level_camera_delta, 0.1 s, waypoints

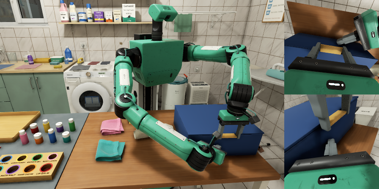R 345 524 609, 67 34 66, 70 0 -71, 0. L 381 457 610, 0 100 4, -100 0 -3, 70. Base. Camera 1391, 0 39 92, 100 0 0

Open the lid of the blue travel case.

R503500510501497500502 L502498495498498500490 B500500500
